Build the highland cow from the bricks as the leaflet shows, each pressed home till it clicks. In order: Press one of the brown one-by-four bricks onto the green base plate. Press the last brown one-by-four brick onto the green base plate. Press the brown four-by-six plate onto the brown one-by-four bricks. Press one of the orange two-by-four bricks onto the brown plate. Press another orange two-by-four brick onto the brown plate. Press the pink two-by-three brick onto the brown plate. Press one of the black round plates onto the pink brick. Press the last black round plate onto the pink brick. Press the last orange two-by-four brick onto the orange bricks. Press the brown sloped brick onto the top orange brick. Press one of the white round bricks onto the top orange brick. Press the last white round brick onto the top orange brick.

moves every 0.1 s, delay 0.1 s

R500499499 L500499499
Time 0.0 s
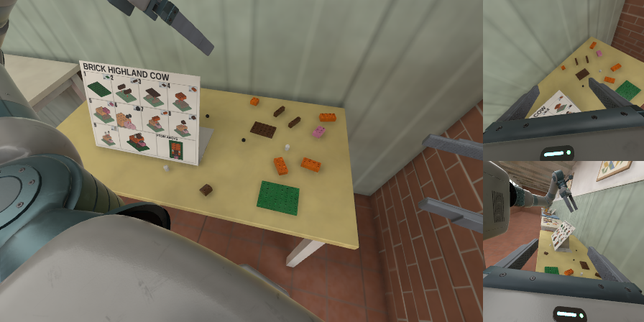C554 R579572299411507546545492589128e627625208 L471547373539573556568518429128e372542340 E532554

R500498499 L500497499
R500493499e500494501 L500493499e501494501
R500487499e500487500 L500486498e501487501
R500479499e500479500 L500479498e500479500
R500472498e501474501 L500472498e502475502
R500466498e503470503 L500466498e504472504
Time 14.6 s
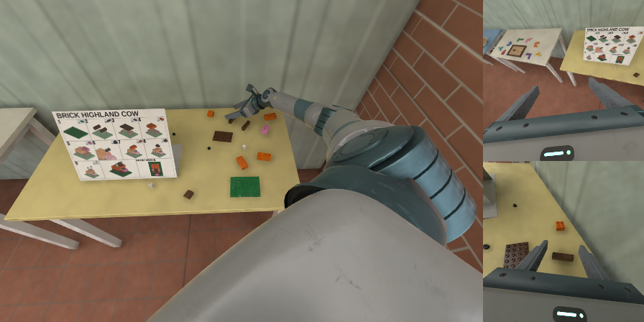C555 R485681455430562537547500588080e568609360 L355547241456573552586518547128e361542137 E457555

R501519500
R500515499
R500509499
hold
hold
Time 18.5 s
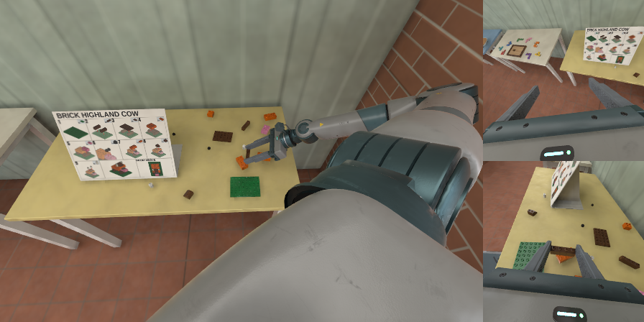C555 R505670375422561508510500600062e620577341 L355547241456573552586518547128e361542138 E457555

R506518443500491500500
R501522455500493500500
R497523472499495500500
R495520486
R497513495
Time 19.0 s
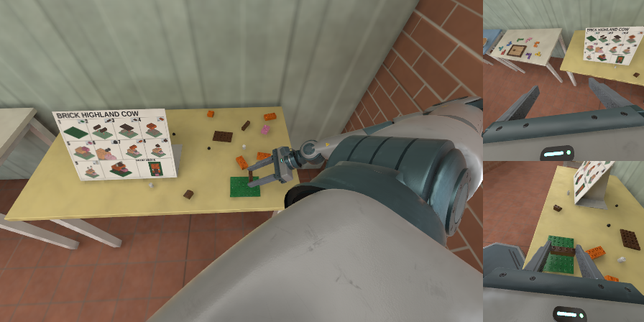C555 R507677353421562499499500600062e623582335 L355547241456573552586518547128e361542138 E457555

hold
hold
hold
R500499500
hold
hold
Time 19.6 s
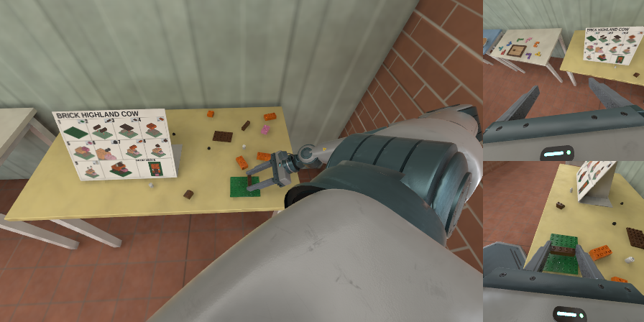C555 R506681352421562498498500600062e622586334 L355547241456573552586518547128e361542138 E457555

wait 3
R503504499
R505508500
R505511500
R504510501
R503508499
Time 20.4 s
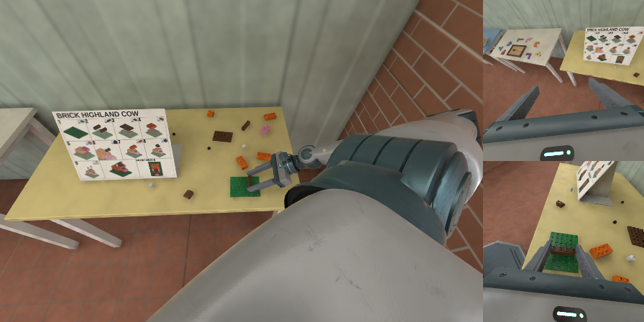C555 R507683352421562498498500600062e622588332 L355547241456573552586518547128e361542138 E457555

R502506500
R501504500
R500504500
R500505499
R500506499
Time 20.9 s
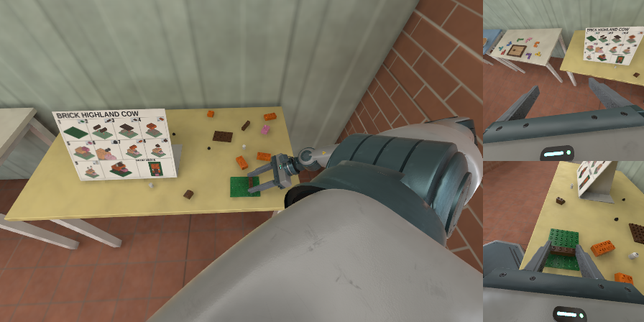C555 R507686352421562498498500600062e622591330 L355547241456573552586518547128e361542138 E457555

R501506499500500499500
R501508499
hold
R501506499500500499500
R502505499
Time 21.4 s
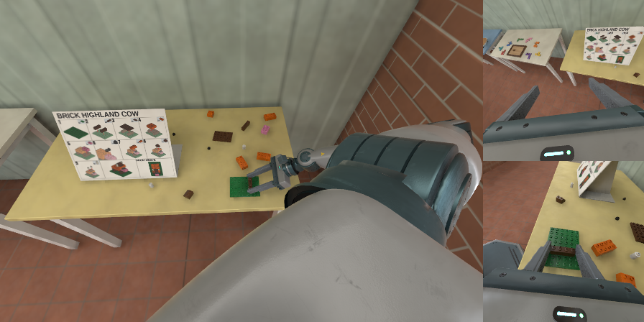C555 R507687353421562498498500600062e621593330 L355547241456573552586518547128e361542138 E457555

hold
hold
R501502499
R501500499500500500510
R501499499
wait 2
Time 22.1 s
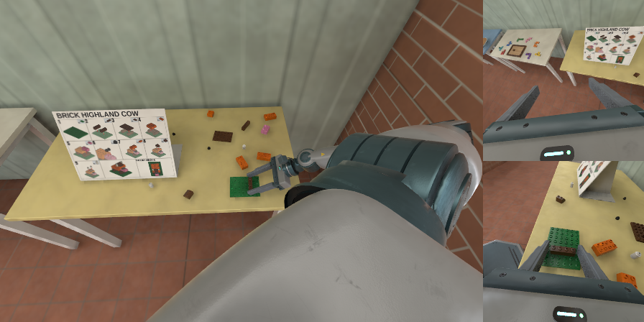C555 R507687352421561498498500600072e622593329 L355547241456573552586518547128e361542138 E457555

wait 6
R501500500
hold
hold
hold
R500487499
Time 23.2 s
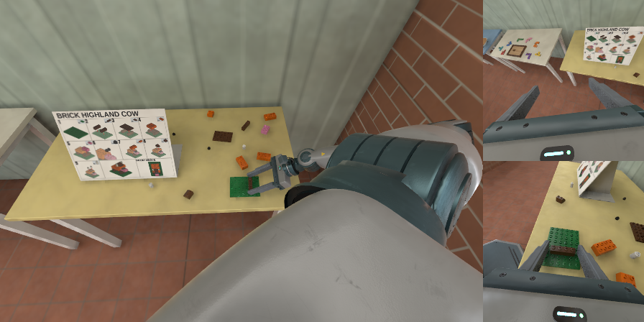C555 R507687352421562498498500600072e622593329 L355547241456573552586518547128e361542138 E457555

R500475502
R500464514500503500500
R500462528500507500503
R500466543500510501500
R500471554500511501500
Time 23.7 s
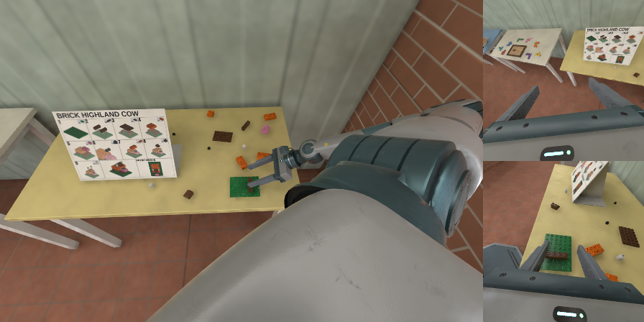C555 R507677358422562502502500600076e623583335 L355547241456573552586518547128e361542138 E457555

R500478561500512501500
R500482565500512500500
R501487566501513500500
R501490567501513500500
R501493566501513500503
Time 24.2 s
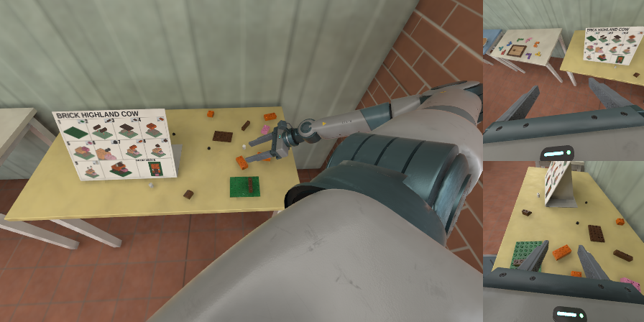C555 R507669383423562515519500598075e620576342 L355547241456573552586518547128e361542138 E457555

R500494567501513500500
R500497567500513500500
R500499567500513500500
R500502567500513500500
R500504567501513500500
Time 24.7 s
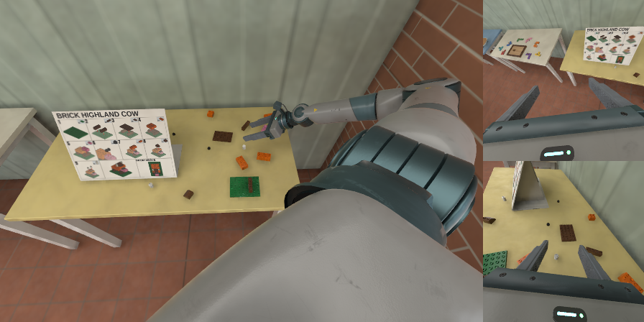C555 R507668411426561528536501593078e613578348 L355547241456573552586518547128e361542138 E457555

R498508565501512499500
R497512561501512499500
R495517552500511499500
R494521541500510500500
R494520526
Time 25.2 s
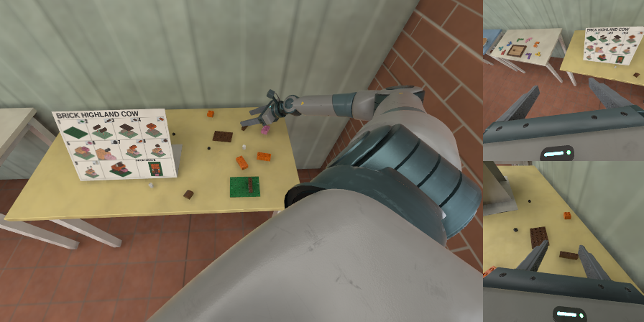C555 R505672436432562540551501586078e602587354 L355547241456573552586518547128e361542137 E457555

R495517514501504500500
R497511506
R498507502
hold
hold
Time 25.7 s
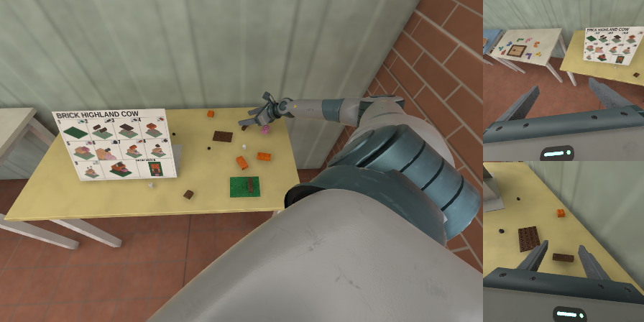C555 R503678442434561543555500584078e595594356 L355547241456573552586518547128e361542137 E457555

hold
hold
R502507502500499500500
R503515503500498500500
R503523503
R503524501500499500495
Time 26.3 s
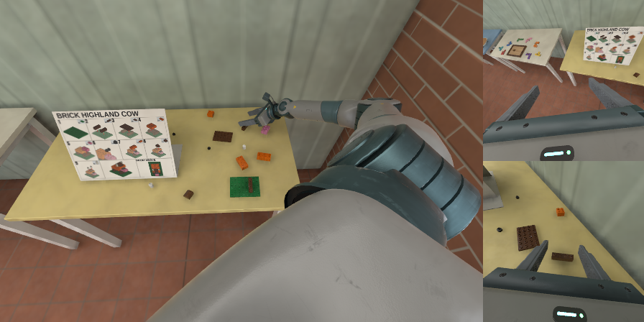C555 R503681443433561542554500584078e592600354 L355547241456573552586518547128e361542138 E457555

R502521500
R501517499
hold
R501505499
hold
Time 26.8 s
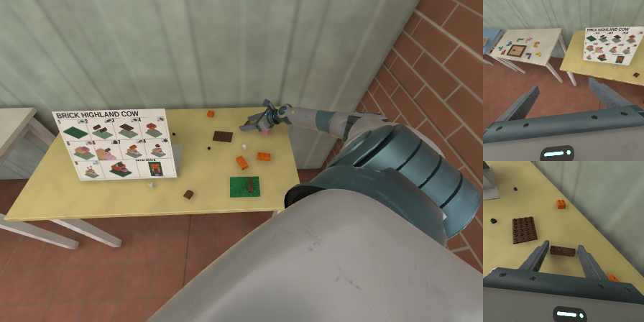C555 R504689443433561542553500585073e589606352 L355547241456573552586518547128e361542137 E457555

R500500499500500500494
hold
hold
hold
R501498499500500500460
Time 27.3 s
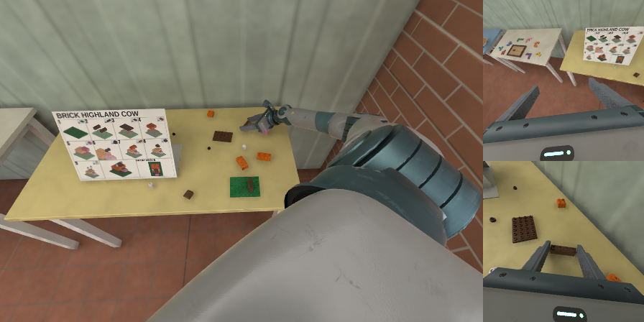C555 R504689443433561542553500585067e589607351 L355547241456573552586518547128e361542137 E457555

R501498499500500500460
R501499499500500500490
R500499499500500500490
R500499499500500500490
hold
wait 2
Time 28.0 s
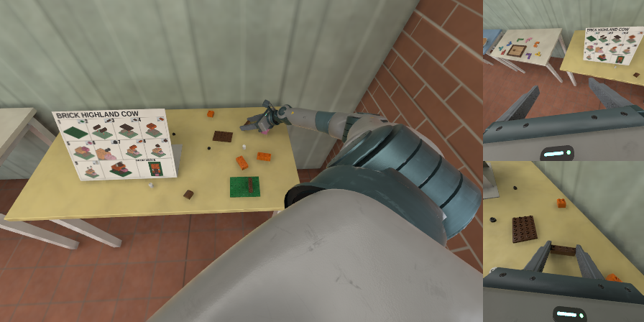C555 R504689443433562542553500585062e589606352 L355547241456573552586518547128e361542137 E457555

hold
hold
hold
R500498500
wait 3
R500486499
R500473497
R499462485501497500500
R498459470500493500500
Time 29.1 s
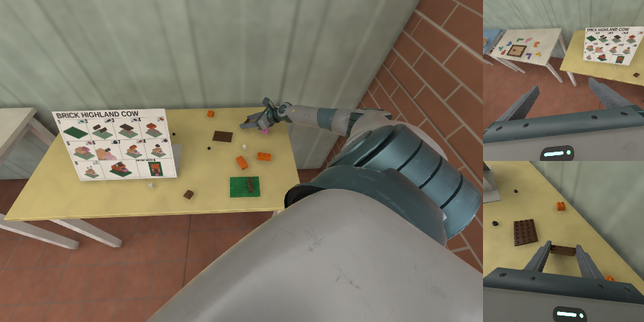C555 R504684443434562542554500584062e591603353 L355547241456573552586518547128e361542137 E457555

R497464453500490500500
R496470442500488500500
R495477434500488501500
R494482430500487501500
R493487429499487501500
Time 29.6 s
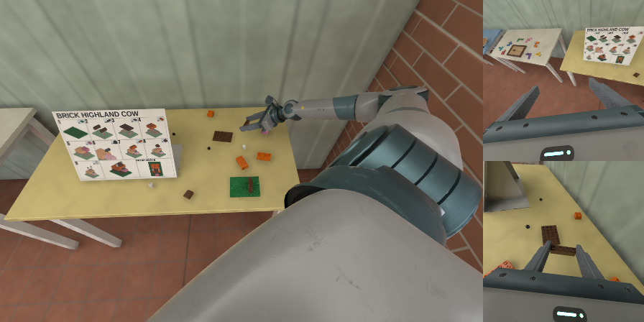C555 R502672423429562534542499591062e604586353 L355547241456573552586518547128e361542137 E457555

R493490429499487500500
R493493429499487500500
R493495428500487500500
R493497428500487501500
R492499428500487501500
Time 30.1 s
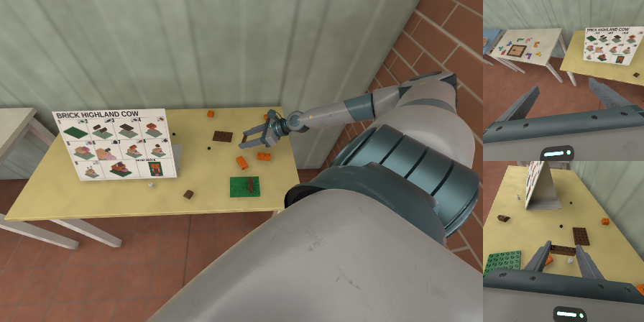C555 R500669394424562520525499597062e611576351 L355547241456573552586518547128e361542138 E457555

R491502429500487501500
R491505429499487500500e495492507
R489508431499488500500e492495510
R489511435500488500500e488501511
R488517444500489500500
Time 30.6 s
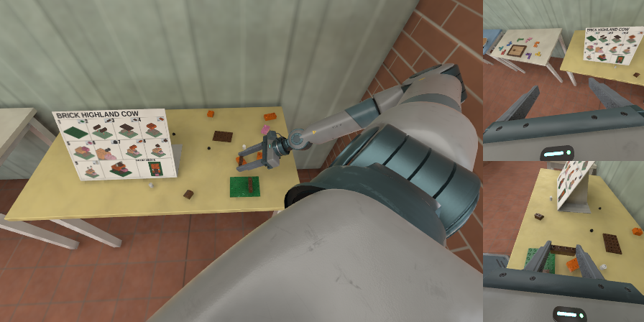C555 R496671366421561507508500600062e612572352 L355547241456573552586518547128e361542138 E457555

R487522457500491500500
R489523473499494500500
R492521486
R496514495
hold
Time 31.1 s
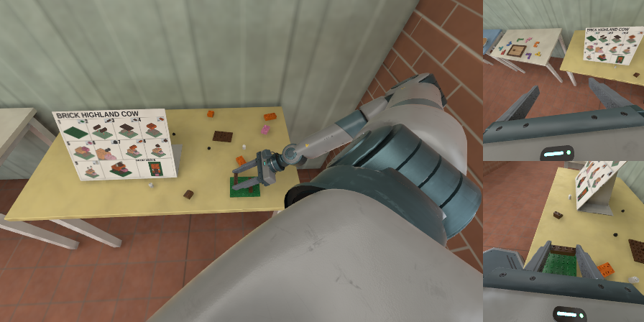C555 R491679352421561499498500600062e607580353 L355547241456573552586518547128e361542138 E457555

hold
hold
hold
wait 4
R501505500
R501511500500499500500
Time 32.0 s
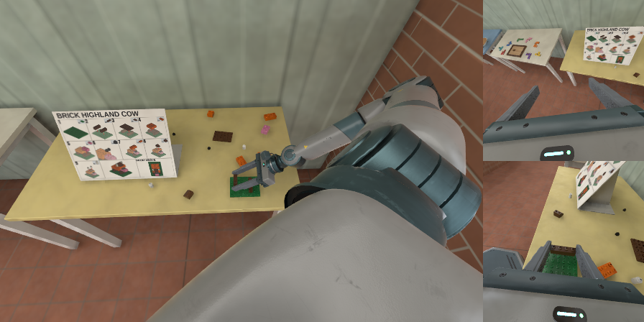C555 R491681352421561499498500600062e607582353 L355547241456573552586518547128e361542138 E457555

R501514499
R501513499
R501510499
R501507500
R501505500
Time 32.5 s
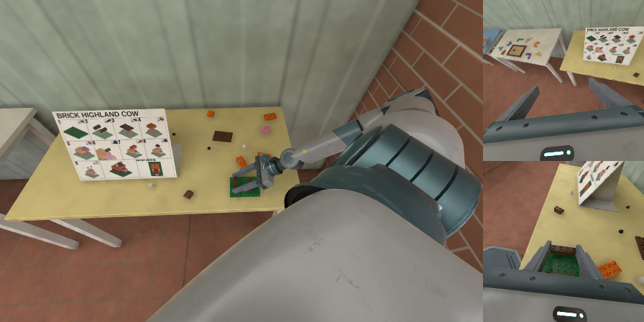C555 R491685352421561498497500600062e607587350 L355547241456573552586518547128e361542138 E457555

R500504500
R500504500
R501505500500500499500
R501506499
R501507499
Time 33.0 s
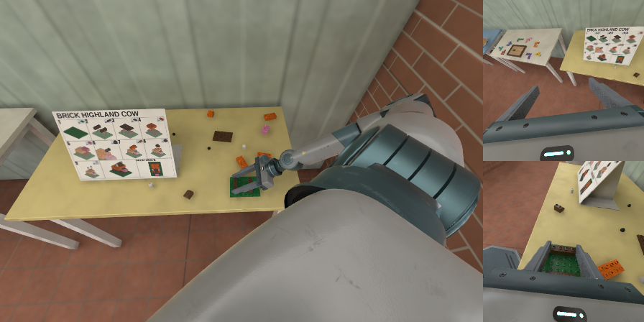C555 R491687352421562498497500600062e607590348 L355547241456573552586518547128e361542138 E457555

R501507499500500499500
hold
hold
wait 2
R501502500
R501499500500500500510
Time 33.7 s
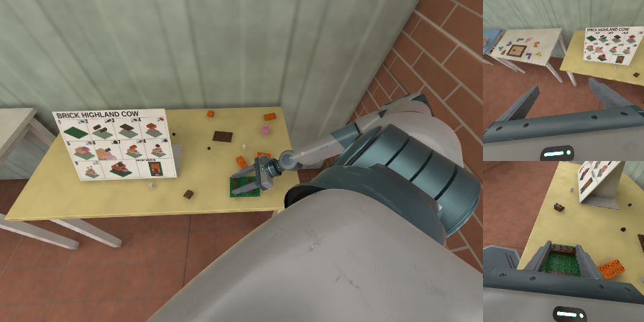C555 R491688352421562498497500600062e607590349 L355547241456573552586518547128e361542138 E457555

hold
hold
hold
hold
hold
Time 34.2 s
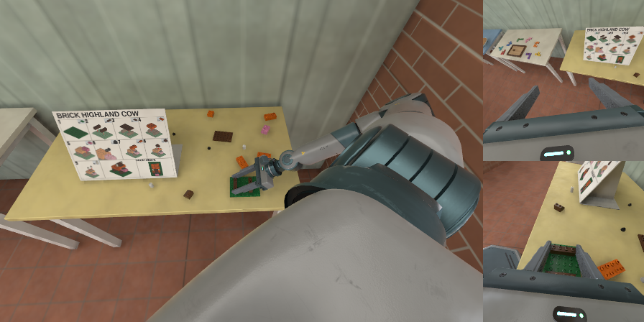C555 R491688352421562498497500600062e607590349 L355547241456573552586518547128e361542138 E457555

hold
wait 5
R501500499
hold
hold
hold
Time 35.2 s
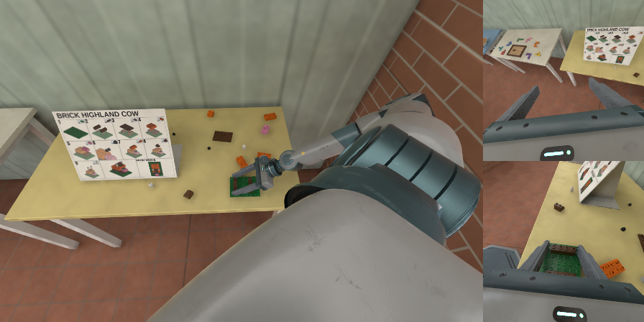C555 R491688352421562498497500600072e607590349 L355547241456573552586518547128e361542138 E457555

R500487499
R500475501
R498463511
R496460523500502500503
R493462538500503500500
R490467549500504499500
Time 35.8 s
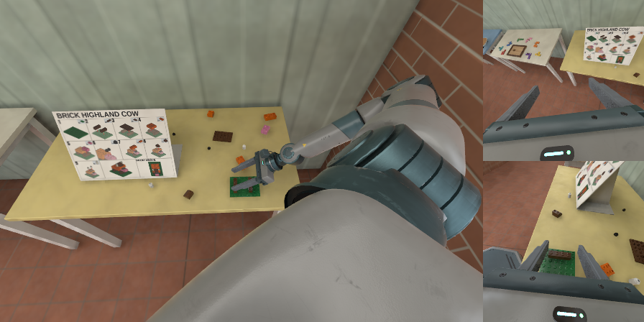C555 R490679355421562498498500600075e606579355 L355547241456573552586518547128e361542138 E457555

R489475557500504499500
R487481561500504499500e486489514
R487486564500504499500e485496512
R487490564500504499503e483501512
R487493564501504499500e480506512
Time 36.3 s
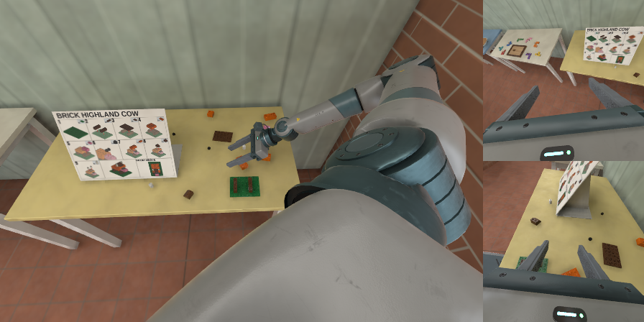C555 R486669377422563502503500600075e602572361 L355547241456573552586518547128e361542138 E457555

R486497564501504499503e478509512
R486500565501504499500e474514512
R485503564500504500500e470519512
R485508562500504500500
R484512558500505499500
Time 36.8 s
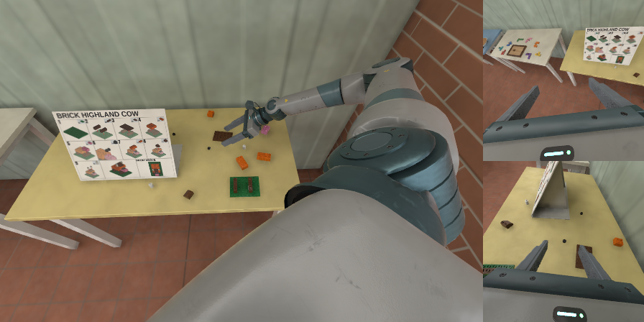C555 R480668404423564506508500600080e592576365 L355547241456573552586518547128e361542137 E457555

R483518548501505499500
R484522536
R487521521
R492517510
R496511504
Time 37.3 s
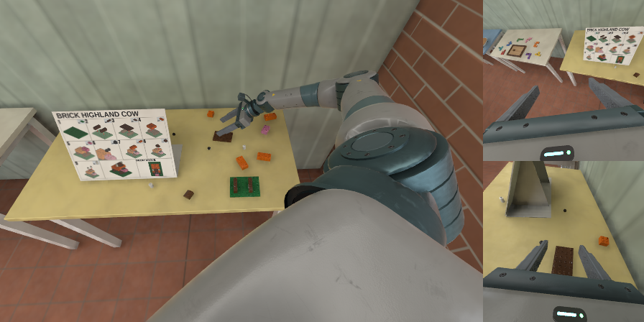C555 R473676423424564510513500599080e577588368 L355547241456573552586518547128e361542137 E457555

R499507501
hold
hold
hold
R501509500
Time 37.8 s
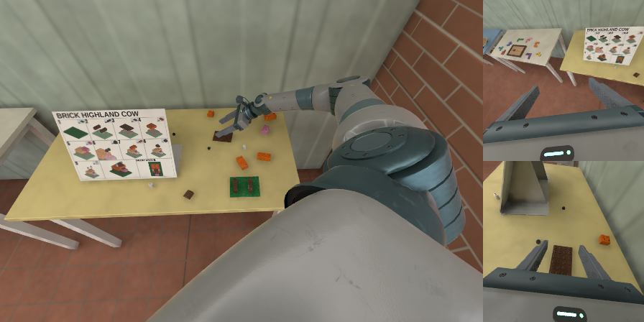C555 R472678424424564511514500599080e576589368 L355547241456573552586518547128e361542137 E457555

R501518501
R501526501
R501527501
R501523500
R501519499
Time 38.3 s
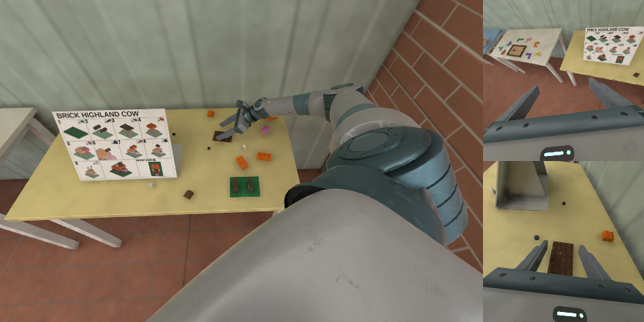C555 R472685424424564510513500599080e573595367 L355547241456573552586518547128e361542137 E457555

R501512499
R500508499
hold
hold
hold
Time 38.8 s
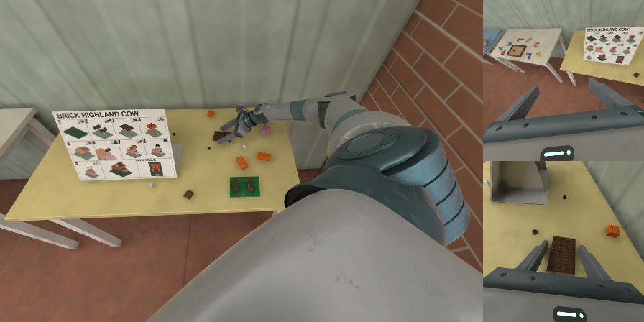C555 R472691424424564510513500599080e570600365 L355547241456573552586518547128e361542137 E457555

hold
hold
hold
R500501500
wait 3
R500500500500500500488
R500499500500500500460
R500499499500500500460
R500499499500500500490
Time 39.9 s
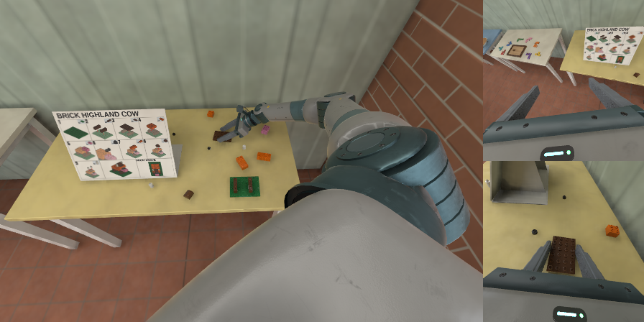C555 R472691425424564510513500599063e570600365 L355547241456573552586518547128e361542137 E457555

R501499499500500500490
R501499499500500500490
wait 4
R500487499
R501474497
R506461489
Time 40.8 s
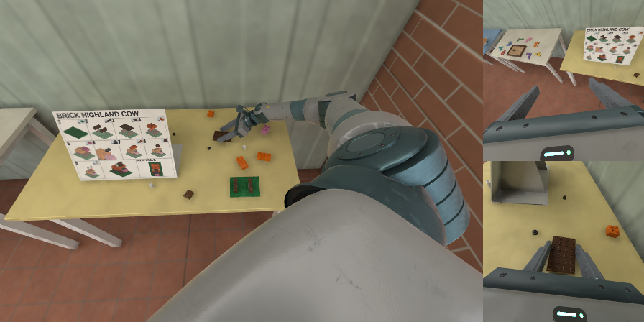C555 R472690424424564510514500599063e571599365 L355547241456573552586518547128e361542137 E457555

R514458476500498500500
R522462462500497500500
R527469451500496500500
R530477444499495500500
R532483441499495501500
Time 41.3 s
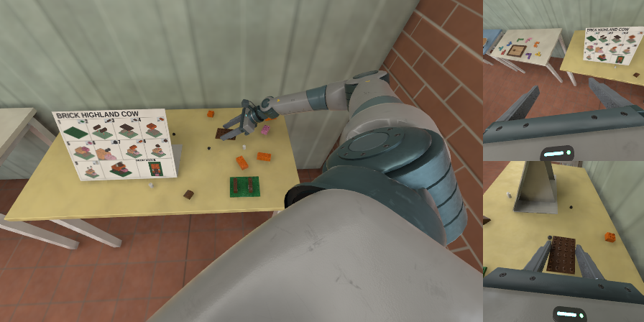C555 R479675412424565509511499599063e585584366 L355547241456573552586518547128e361542137 E457555

R533487440499495501500
R533490439500495501500
R533494439500495500500
R532496440500496500500
R529499444499496500500e524485485
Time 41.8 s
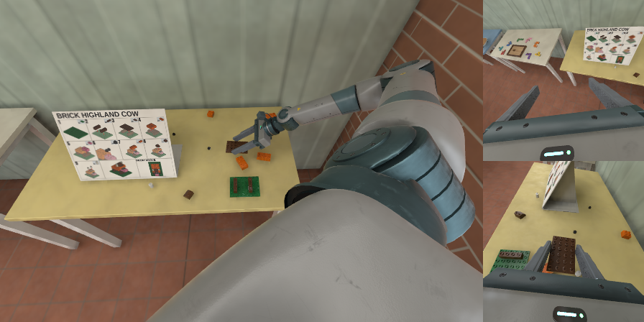C555 R492671388424565505505499600063e602574359 L355547241456573552586518547128e361542137 E457555

R526502448499496500500e520487487
R523504454e516492488
R520506458500497500500e514497488
R519508462500497500500e514500487
R517510464e513505486
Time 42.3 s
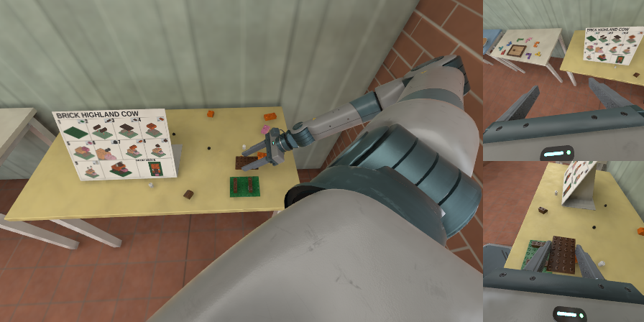C555 R502672368424565501501500600063e611569353 L355547241456573552586518547128e361542138 E457555

R513516466500497501500e510513486
R508522469e507520487
R502524478e501524491
R498521488500499500500e498521495
R498513496
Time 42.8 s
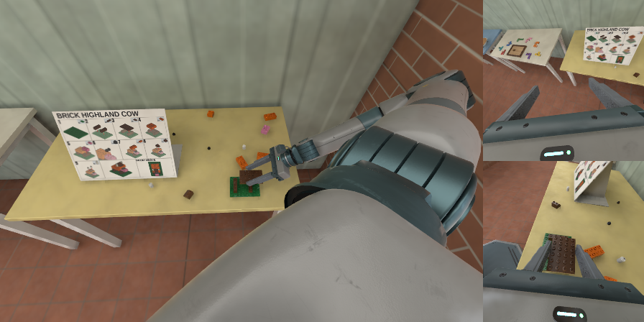C555 R505680356423564499498500600063e615574348 L355547241456573552586518547128e361542138 E457555

hold
hold
hold
hold
hold
hold
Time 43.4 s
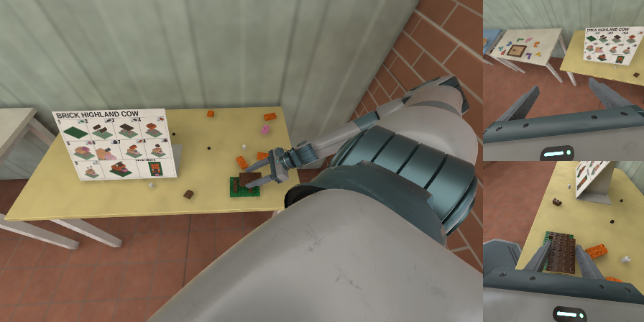C555 R505682356423564498497500600063e614577347 L355547241456573552586518547128e361542138 E457555

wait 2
R492499494
R484499489
R481500487
R485500489
R492502494
R497502497
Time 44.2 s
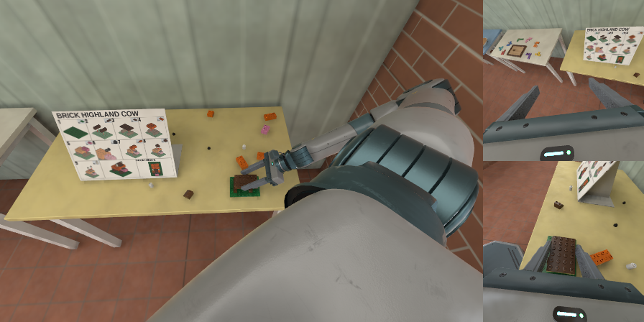C555 R499682353423564498497500600063e612580349 L355547241456573552586518547128e361542138 E457555

R500503498
R501504499
R500505499
R500507499
R501510499500500499500
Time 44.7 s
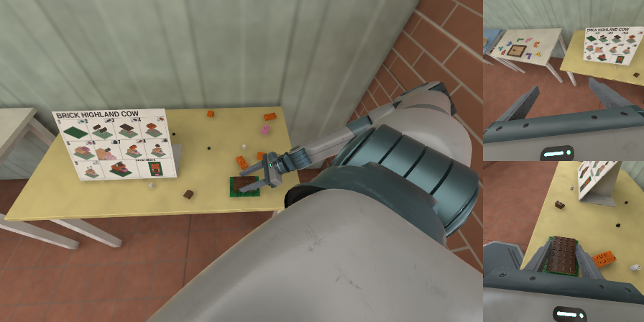C555 R499684352423564498497500600063e612582348 L355547241456573552586518547128e361542138 E457555

R501513499
R501513499500500498500
hold
hold
hold
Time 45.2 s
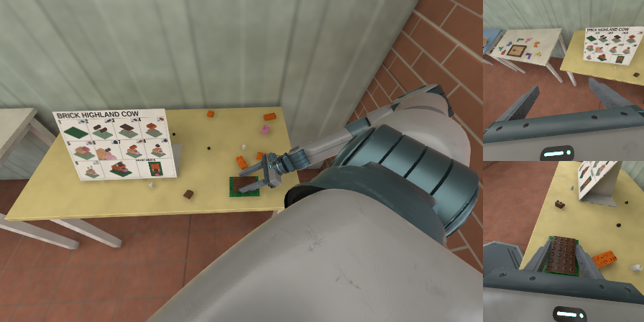C555 R498685353423564498497500600063e611583349 L355547241456573552586518547128e361542139 E457555

hold
R501505499500500499500
R501500499500500500510
hold
R499497500
hold
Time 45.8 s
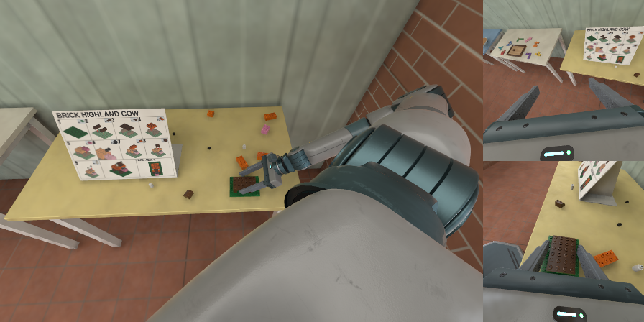C555 R499685352423564498497500600073e612583348 L355547241456573552586518547128e361542138 E457555

hold
hold
hold
hold
R501487500
